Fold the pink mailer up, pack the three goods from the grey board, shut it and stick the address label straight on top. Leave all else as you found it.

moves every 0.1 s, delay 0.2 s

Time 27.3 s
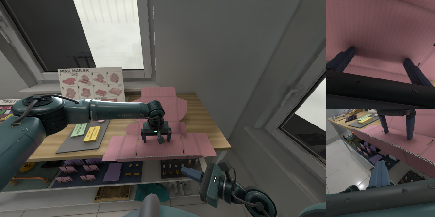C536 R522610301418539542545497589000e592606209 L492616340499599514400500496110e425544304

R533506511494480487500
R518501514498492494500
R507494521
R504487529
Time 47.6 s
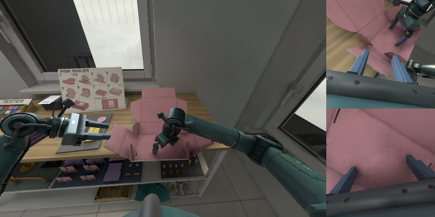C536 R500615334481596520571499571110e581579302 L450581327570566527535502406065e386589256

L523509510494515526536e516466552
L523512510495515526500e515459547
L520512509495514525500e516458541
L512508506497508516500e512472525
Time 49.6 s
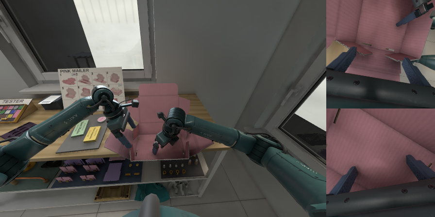C536 R500615334481596520571499571110e581579302 L467597332531595500504499400090e396570285

L505509501500500500500
L503509501
L501509501
hold
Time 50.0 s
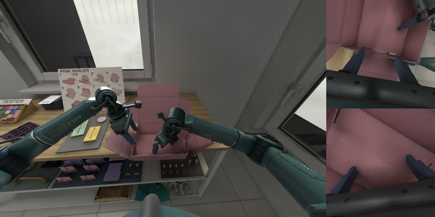C536 R500615334480596521571499571110e581579302 L469598333531595502504500400067e397571285

hold
R500497499 L500509500499500501500
R500483500499499500460
R501463501500500500460
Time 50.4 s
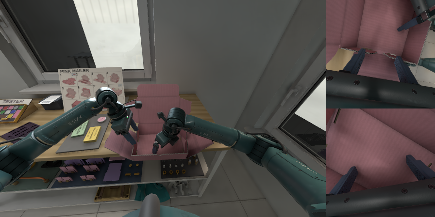C536 R501615334481596520571500571110e581579302 L469598333532595502504501400067e398571285

R503450500499500500460
R505446500499500500460
R508449501499501502460e506467510
R524464503496510510460e530479495
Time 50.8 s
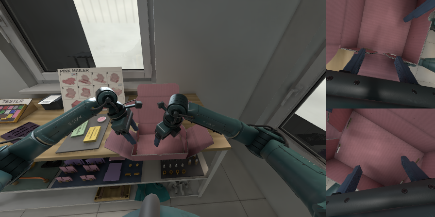C536 R502593333480596519571500571075e580571307 L469598333532595502504501400067e398571285

R541481505491520519460e553499475
R550492505489524523460
R550492505489525524460
R550492505489525524500
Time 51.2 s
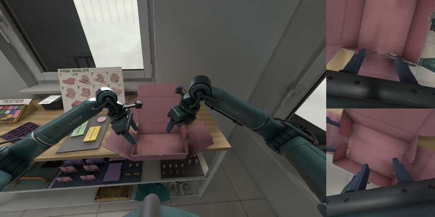C536 R519585335460590517583528548039e599568298 L469599333532595502504501400067e397571285

R551493505489525524500
R551497505489523524500
R551502506490521525500
R552510508493513525500
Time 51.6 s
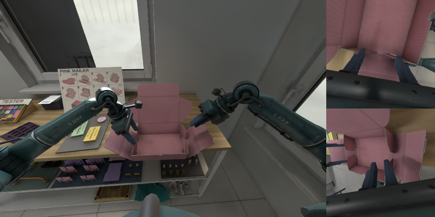C536 R540582336436574522577563511013e620567275 L469599333532595502504501400067e397571285

R553518509496505526500
R544528510499501528500
R527536508499501529500
R496538503499501525500
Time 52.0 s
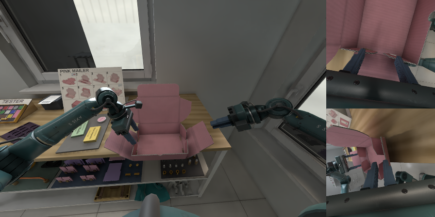C536 R559589339417550524552585502013e630562255 L469599333532595502504501400067e398571285

R471533499499501518500
R472520498500500510500
R488508499
hold
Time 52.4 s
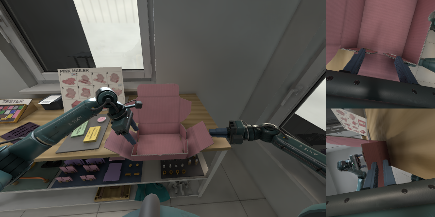C536 R553601340407525525526596501013e624578254 L469599333532595502504501400067e398571285

hold
R488493500499500506500
R476485500499500511517
R470484499499500512500
